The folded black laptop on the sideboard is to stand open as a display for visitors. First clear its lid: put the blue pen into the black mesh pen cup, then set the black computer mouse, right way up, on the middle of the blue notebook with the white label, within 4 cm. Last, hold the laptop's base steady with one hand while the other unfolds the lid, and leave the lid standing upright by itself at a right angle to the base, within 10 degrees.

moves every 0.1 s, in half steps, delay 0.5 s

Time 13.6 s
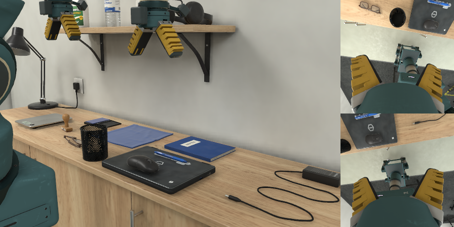C513 R493511447500600500575500433087e476428372 L423503505500600500575500433087e363426452

hold
R500504500 L500504500
R500514500e500514500 L500514500e500514500
R500528500e500528500 L500528500e500528500
R500540500e500540500 L500540500e500540500
R500548500e501544502 L500548500e501542502
R500554500e502546503 L500554500e502544503
R500548500e501544502 L500548500e501542502
R500542500e500542500 L500542500e500542500
R500540500e499542498 L500540500e500542500
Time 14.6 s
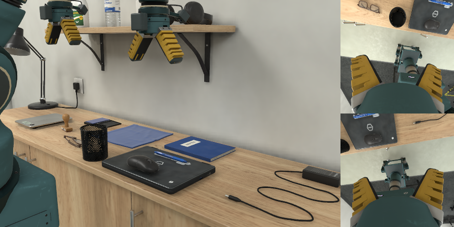C513 R493517447500600500575500433087e476433372 L423508505500600500575500433087e363430452

R500540500e500542500 L500540500e500542500
R500542500e500542500 L500542500e500542500
R500540500e500542500 L500542500e500542500
R500542500e500542500 L500542500e500544500
R500542500e500542500 L500542500e500544500
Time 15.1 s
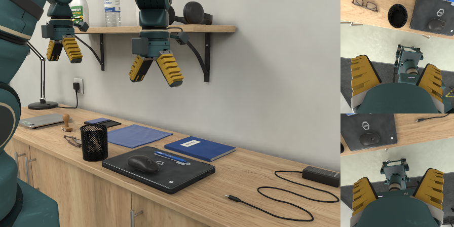C513 R493529447500600500575500433087e476444373 L423521505500600500575500433087e363442453

R500542500e500542500 L500540500e500542500
R500540500e499542498 L500540500e500542500
R500534500e498542497 L500536500e498542497
R500522500e497534495 L500524500e498534497
hold
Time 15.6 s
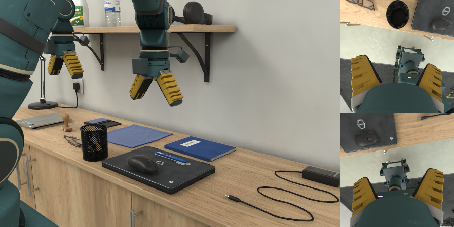C513 R493540447500600500575500433087e476455373 L423532505500600500575500433087e363453453

hold
hold
hold
hold
R501504502503496501500 L507506501500494500500
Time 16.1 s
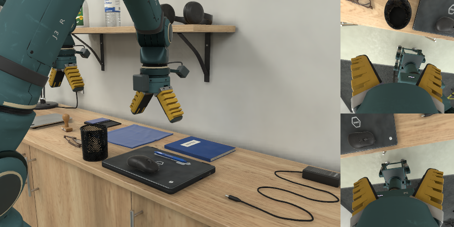C513 R493547447500600500575500433087e476464372 L423539505500600500575500433087e363462452

R504504503504490500500 L516514500500488500493
R507506505510482501500 L530526500500480500500
R508508507514476501500 L541536500500472500487
R511510508519470501500 L549544498500464500500
R512510509519468501500 L554546498500462500493
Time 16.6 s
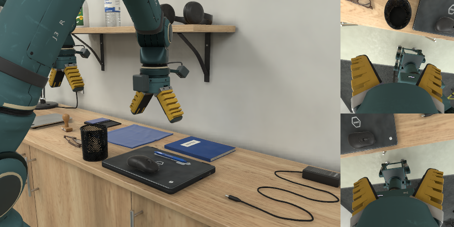C513 R493548447500600501575501434087e476464372 L423539505500600500576500435087e363462453

R512510509519468501500 L554546498500462500500
R512512509519468501500 L553546500502462499493
R512512509519468501500 L551546501502462499500
R512510509519468501500 L552544499500462500493
R512510509519468501500 L554546498500462500500
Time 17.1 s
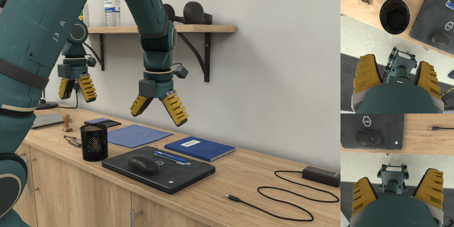C513 R495550449498599513588508453087e478464369 L434549504500600500590500456069e372465459

R512510509519468501500 L552544499500464500493
R509510509519468501500 L552544499501464497500
R509510509519468501500 L551544501501462497493
R512512509519466501500 L556544501500462500500
R512512509520466503500 L558540506500462500495
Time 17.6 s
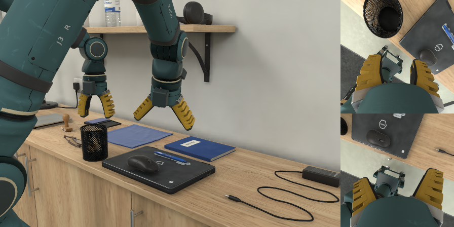C513 R499552452491596528597514483087e482466366 L448561504499600500599501490057e386470464

R512510509520468503500 L564532512502464499500
R512510509521468500500 L567526518502462499495
R512510509519468501500 L573522521500462500500
R512512509519468501500 L575520524500462500495
R512510509519468501500 L575520524500462500500
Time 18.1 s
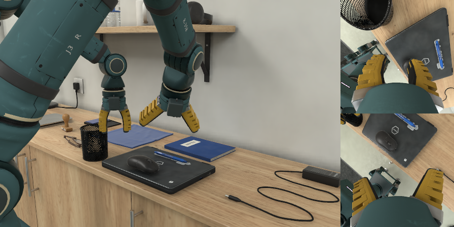C513 R501555454480590539598516515087e489471364 L462572504500600500597501524043e401478468

R509512509519468501500 L573520524502464499495
R509510509520468503500 L573520524502464499500
R512512509519468501500 L567518522502466499500
R512510509519468501500 L551512517499474498500
R509508509517472502500 L532508512499484498500
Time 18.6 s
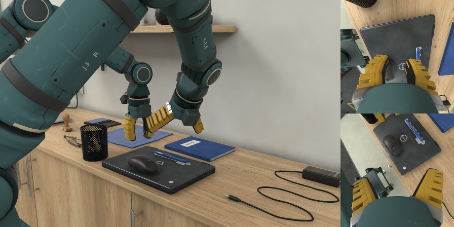C513 R505558456467582546589511545087e499478362 L481578510499600500583501556036e418490469

R506506506513478502500 L513504507
R504506503507486501500 L505502502502498499497
hold
hold
R500500500500500500500
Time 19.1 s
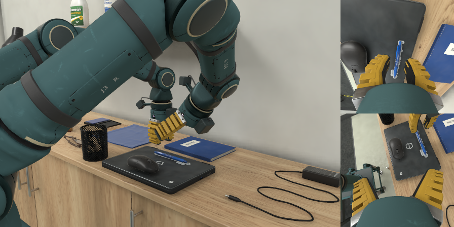C513 R507560459452574548572502569087e509489362 L496582515500600499566501575032e430505469

hold
hold
hold
L499512498
L498526497
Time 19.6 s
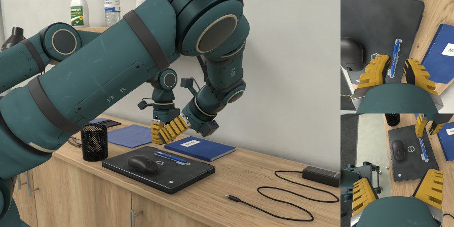C513 R508561459449572547568500573087e511491362 L496582515500600500566500576031e431505469

L500542496
L500548496
L501542497500502500500
L499532498
L500520500
L500514500
L500510500500500500490
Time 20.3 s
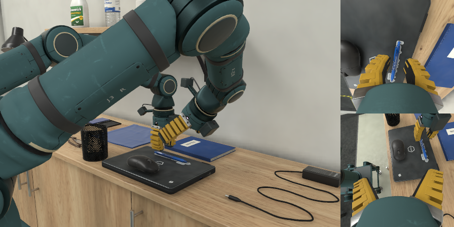C513 R508561459449572547568500573087e511491362 L496589514500600500566500576031e432508470

L500510500500500500490
L500510500500500500490
hold
hold
L500510500500500500483
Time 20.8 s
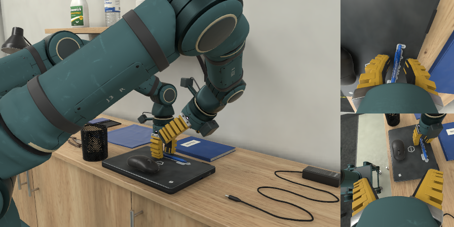C513 R508561459449572547568500573087e511491362 L496594514500600500566500575031e433510470

hold
hold
hold
hold
hold
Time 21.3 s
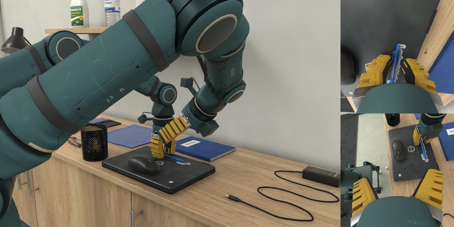C513 R508561459449572547568500573087e511491362 L496594514500600500566500575025e433510470

hold
L500508500498500501496
L500508500498500501504
hold
hold
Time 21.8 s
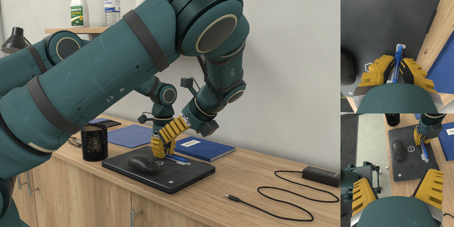C513 R508561459449572547568500573087e511491362 L496594514500600500566499575012e433510470

hold
hold
hold
L500498500
L500486500500502500500
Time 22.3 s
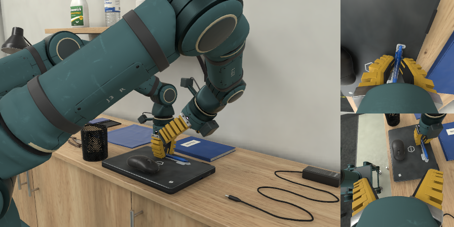C513 R508561459449572547568500573087e511491362 L496594514500600500566500575011e433510470

L496466505503508496500
L491450509505514493500
L489446517507522487500
L488454523510528485500
L482456526512532484500
L481458524514532483500
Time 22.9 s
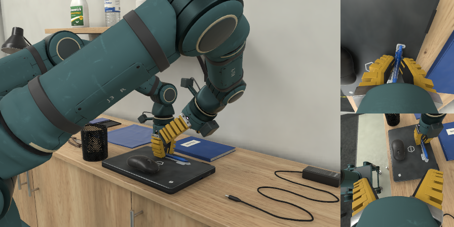C513 R508561459449572547568500573087e511491362 L496592514500600500567500574011e432508470

L480458525515532482500e444460515
L477460524516532484500
R498500501 L474460524517532486500
R496502505 L475462521520530487500
R487508514 L472462520523530487500
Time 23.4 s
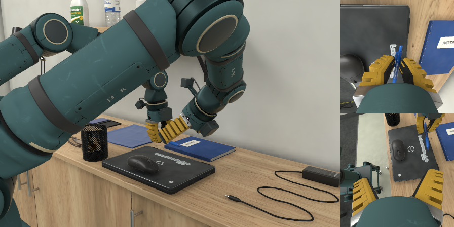C513 R508561459449572547568500573087e511491362 L492579519513599507581485557011e421496472

R478516526 L470464519524530489500
R464524538 L467466518525528491500
R456530548 L464468518526526493500
R451530552 L463468516528526493500
R452532554 L460468515528526493500
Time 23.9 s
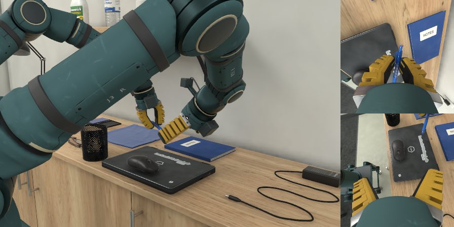C513 R507561460449572547568500573087e511492363 L486569525530594517590466527011e407486474

R453532551 L461472512529524495500
R452532550 L458474512530522497500
R456534545 L455474509533522498500
R464534538 L454476507534520499500
R471538530 L453478506535518501500
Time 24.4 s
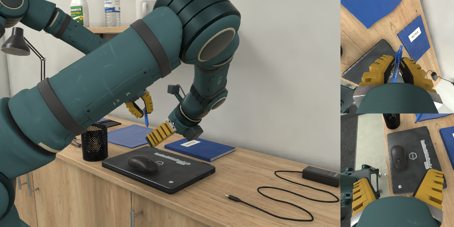C513 R497568471449572547568500574087e511496375 L477560530543586529590457495011e394478472

R478536522 L452480504534516504500
R488528511 L454484503532514505500
R490516508 L453484501533514507500
R496508505 L449486499534512508500
L445488496535510510500e532478443
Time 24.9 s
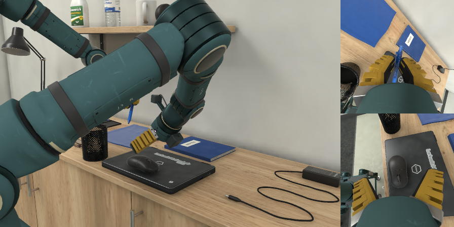C513 R486577483449572547568500574087e511502387 L466553532552574543585461465011e385470465

L445490496535508510500e529484449
L446492498534508511500
L457496497528506509500
L471496498519502505500
L486498499509500504500
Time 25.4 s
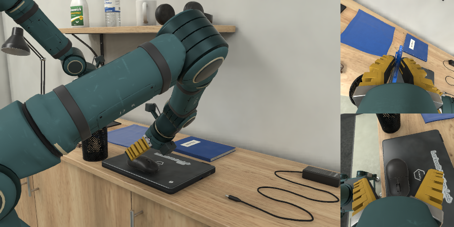C513 R483583486449572547568500573087e511505390 L453549532555561557581479444011e390463451

hold
hold
hold
R498508501 L499516498
R496518500 L495532496
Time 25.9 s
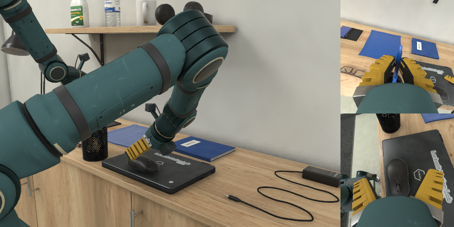C513 R483583486449572547568500573087e511505390 L442547531554550567578499438011e394462444

R497528502 L491552491
R497532502 L489566488
R498532501 L489574488e559536524
R500528500 L491570489e558538525
R500520500 L493554492e544532521
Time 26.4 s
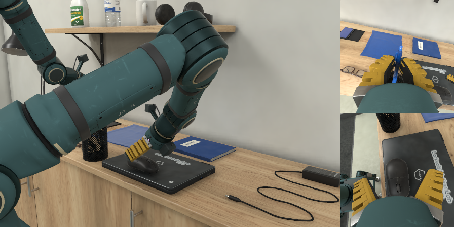C513 R483584486449572547568500573087e511506390 L442551531554550568578500437011e397463445

R498514501 L495542496
L499530498
L500520500
hold
hold
